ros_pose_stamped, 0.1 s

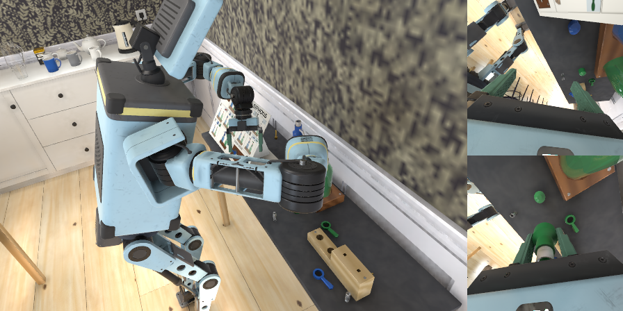R 435 -267 142, 0 0 -100, 95 -32 0, 43. L 362 19 192, -21 -39 -90, 82 -57 6, 110. Base. Camera -18 -924 941, 26 75 -61, 91 -40 -11
right_pose: {position: {x: 0.4351, y: -0.2674, z: 0.1415}, orientation: {x: 0.811, y: 0.585, z: 0.000, w: 0.003}}
right_gripper: {position: 0.0432}
left_pose: {position: {x: 0.3618, y: 0.0186, z: 0.1924}, orientation: {x: 0.867, y: 0.444, z: -0.185, w: 0.129}}
left_gripper: {position: 0.1100}
base: {forward: 0.0000, left: 0.0000, turn_left: 0.000}

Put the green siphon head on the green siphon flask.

right_pose: {position: {x: 0.4601, y: -0.2535, z: 0.1905}, orientation: {x: 0.748, y: 0.663, z: 0.000, w: 0.003}}
right_gripper: {position: 0.0332}
left_pose: {position: {x: 0.3474, y: -0.0103, z: 0.1910}, orientation: {x: 0.745, y: 0.582, z: -0.290, w: 0.152}}
base: {forward: 0.0002, left: 0.0001, turn_left: 0.000}
